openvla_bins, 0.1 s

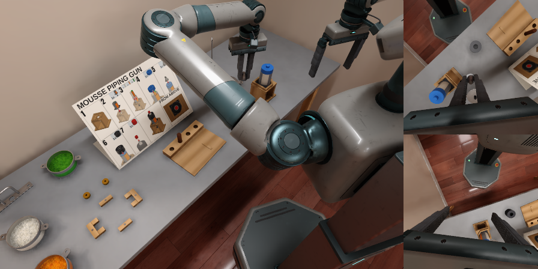R 451 -231 907, 3 61 79, -96 25 -15, 128. L 169 -238 1042, 3 62 78, -98 18 -11, 22. Base. Camera 888, -3 -61 -79

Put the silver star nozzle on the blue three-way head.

128 128 128 128 128 128 255 143 117 132 128 128 129 34 128 128 128
